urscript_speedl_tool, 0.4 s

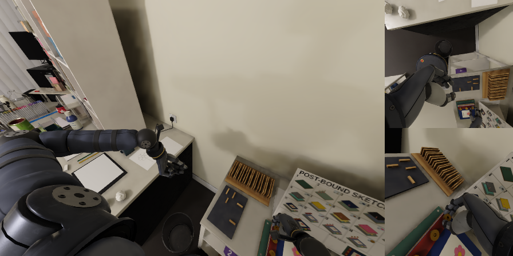R 396 745 163, -1 100 1, 30 0 95, 13, tips 15 32 124, 24 59 125, 7 61 125, -10 43 56, -22 42 51. L -43 503 325, 87 49 -10, 48 -87 -6, 17, tips 15 -31 125, 24 -62 126, 6 -63 125, -10 -40 66, -21 -39 60. Base. Camera 808, 0 64 77, 100 0 0

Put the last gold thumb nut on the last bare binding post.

speedl(in_tool([-0.006, 0.005, 0.000, -0.01, 0.00, 1.93]), a=5) # right
rq_move(255) # right
set_thumb([0.000, 0.000, 0.000]) # right
set_index([0.000, 0.000, 0.000]) # right
set_middle([0.000, 0.000, 0.000]) # right
set_ring([0.000, 0.000, 0.000]) # right
set_little([0.000, 0.000, 0.000]) # right
speedl(in_tool([0.000, 0.000, 0.000, 0.00, 0.00, 0.00]), a=5) # left
rq_move(211) # left
set_thumb([0.000, 0.000, 0.000]) # left
set_index([0.000, 0.000, 0.000]) # left
set_middle([0.000, 0.000, 0.000]) # left
set_ring([0.000, 0.000, 0.000]) # left
set_little([0.000, 0.000, 0.000]) # left
set_base([0.000, 0.000, 0.000])
